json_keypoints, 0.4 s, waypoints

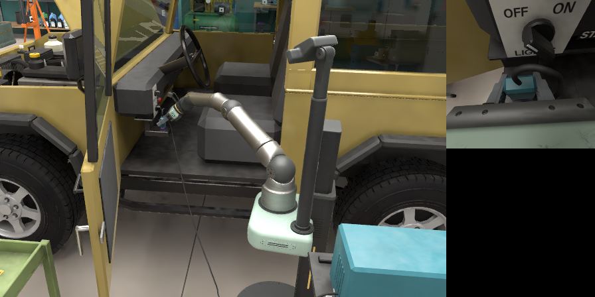R 731 -468 971, 77 10 -63, 14 -99 0, 44. Base. Camera -21 1466 1802, 18 -88 -43, -98 -21 3
{"arm": {"points": [638.1, -480.9, 1045.8, 726.4, -436.7, 970.6, 735.1, -499.8, 970.7]}, "base": [0.0, 0.0, 0.000]}

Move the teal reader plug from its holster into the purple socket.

{"arm": {"points": [637.8, -480.9, 1049.7, 724.0, -426.0, 973.6, 735.6, -510.9, 973.8]}, "base": [0.0, -0.1, 0.000]}
